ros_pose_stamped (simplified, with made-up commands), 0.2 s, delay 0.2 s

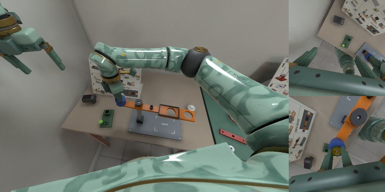R 411 57 248, 1 0 -100, -93 -37 -1, 23. L 476 299 403, 1 0 -100, 0 -100 0, 110. Base. Camera 109 -13 625, 60 -11 -79, -19 -98 0
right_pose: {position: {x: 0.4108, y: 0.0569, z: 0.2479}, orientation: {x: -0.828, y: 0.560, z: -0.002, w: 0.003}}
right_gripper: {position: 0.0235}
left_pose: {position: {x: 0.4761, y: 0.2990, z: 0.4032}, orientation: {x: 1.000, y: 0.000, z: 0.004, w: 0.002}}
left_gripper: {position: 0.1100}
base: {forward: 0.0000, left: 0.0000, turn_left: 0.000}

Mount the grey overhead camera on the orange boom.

right_pose: {position: {x: 0.4090, y: 0.0555, z: 0.2474}, orientation: {x: -0.824, y: 0.567, z: -0.002, w: 0.003}}
right_gripper: {position: 0.0425}
left_pose: {position: {x: 0.4759, y: 0.2985, z: 0.4036}, orientation: {x: 1.000, y: 0.000, z: 0.004, w: 0.002}}
base: {forward: -0.0001, left: 0.0000, turn_left: -0.001}
